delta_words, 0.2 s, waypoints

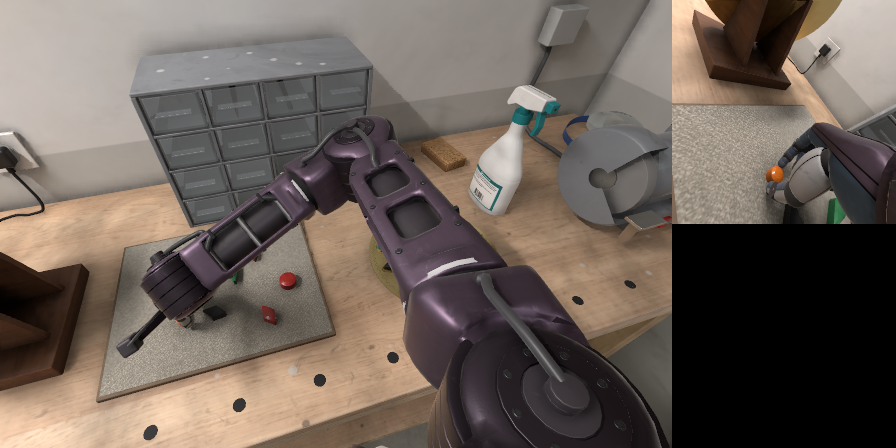R -257 498 269, 0 100 0, -74 0 68, 12, tips 13 21 104, 13 54 105, 6 37 62, -9 34 55, -18 33 50. Base. Head -43 46. Camera 1407, 0 72 69, 100 0 0

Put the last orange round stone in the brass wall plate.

R down 3 close 6t500503500i500496500m500500500r500500500l501500499 B500500500 E501500
